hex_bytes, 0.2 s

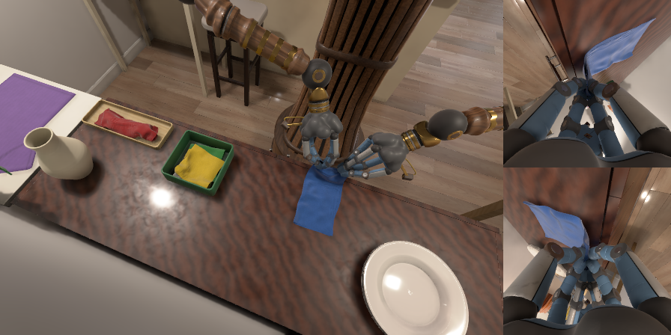R 249 685 379, 21 79 -58, 88 11 46, 4, tips 0 -13 176, 14 1 176, -1 10 175, -12 -1 175. L 319 679 355, -74 66 -13, 20 3 -98, 2, tips 0 12 182, 14 0 183, 0 -10 184, -9 1 183. Base. Camera 745, 2 88 47, 100 -2 0

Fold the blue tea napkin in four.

78579F7D775B8BE869FFF80080080080080080080080080080080080077D8627E18958B9751FFF8007F67F38008017F38008027F28008027F4800800800
